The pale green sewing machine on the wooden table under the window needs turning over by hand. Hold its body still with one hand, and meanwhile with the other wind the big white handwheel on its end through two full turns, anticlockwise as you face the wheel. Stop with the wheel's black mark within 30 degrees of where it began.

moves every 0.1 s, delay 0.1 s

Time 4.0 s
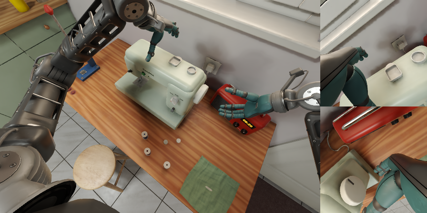C563 R562612310411524538522597490096t515488623i521606624m504606625r487607622e601602206 L503589352500600500440500420096t515536606i521370607m504369608r487369604e413592322

R494518501496512515500 L505506500
R494517501496512514500 L505506500500501500500
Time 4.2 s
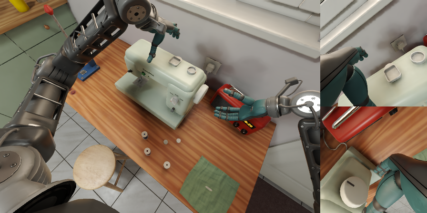C563 R560617311413514547508599485096t515488623i521606624m504606625r487607622e600607203 L505591352500600500440500420096t515536606i521370607m504369608r487369604e414592322

R495514500497511512500 L504506500
R496510500498508510500 L503504500
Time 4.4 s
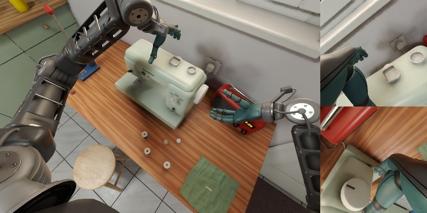C563 R559620311416506554496598482096t515488623i521606624m504606625r487607622e599611201 L506592352500600500440500420096t515536606i521370607m504369608r487369604e414593322

R498506500499505506500
R499502501 L501500501
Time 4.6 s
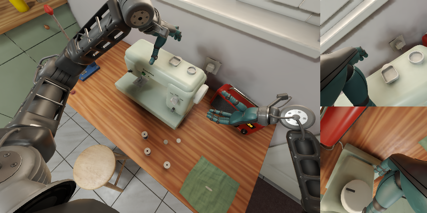C563 R558622311419501559488597481096t515488623i521606624m504606625r487607622e599614198 L506593352500600500439500421096t515536606i521370607m504369608r487369604e415593322

L500500501
hold
